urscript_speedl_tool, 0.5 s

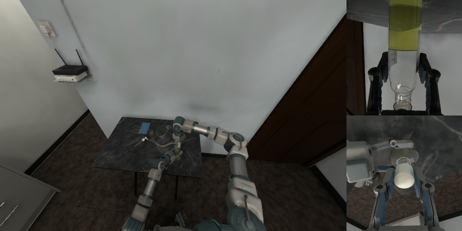R 35 725 484, 0 100 -1, 60 0 80, 31. L 37 823 485, 61 38 69, -75 1 66, 44. Base. Head -23 42. Camera 1661, 0 67 74, 100 0 0

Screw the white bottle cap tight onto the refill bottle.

speedl(in_tool([0.002, 0.000, 0.022, 0.00, 0.00, 0.00]), a=5) # right
rq_move(254) # right
speedl(in_tool([0.000, 0.000, 0.000, 0.00, 0.00, 0.00]), a=5) # left
rq_move(151) # left
set_base([0.000, 0.000, 0.000])
set_head([0.00, 0.00])
